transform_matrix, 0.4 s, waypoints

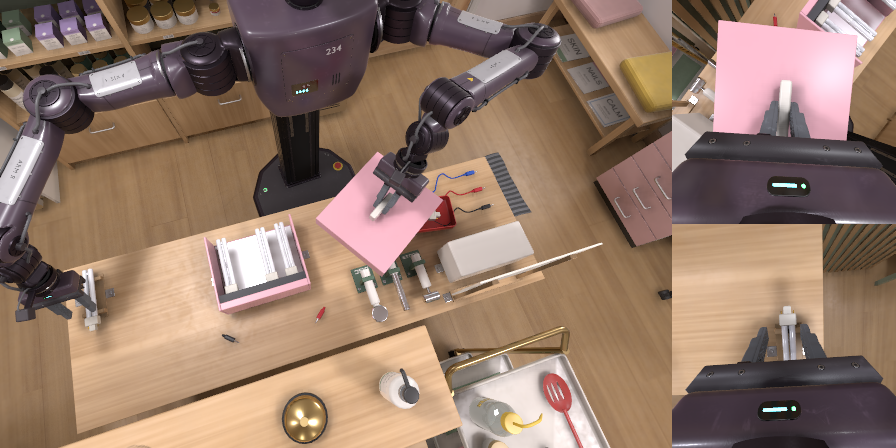R 395 -720 88, 38 -1 -93, -5 -100 -1, 46. L 443 48 222, 23 -41 -88, -88 -48 -1, 16. Base. Camera 695 -216 1035, -29 16 -94, 37 93 5
right matrix: 0.925 -0.052 0.376 0.395 -0.051 -0.999 -0.011 -0.720 0.376 -0.009 -0.926 0.088; gripper: 0.046
left matrix: 0.422 -0.877 0.230 0.443 -0.776 -0.480 -0.408 0.048 0.469 -0.007 -0.883 0.222; gripper: 0.016
base: 0.000 0.000 0.000

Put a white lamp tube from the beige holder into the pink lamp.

right matrix: 0.925 -0.062 0.376 0.395 -0.058 -0.998 -0.024 -0.727 0.377 0.000 -0.926 0.088
left matrix: 0.421 -0.877 0.230 0.443 -0.776 -0.480 -0.409 0.048 0.470 -0.006 -0.883 0.223; gripper: 0.000
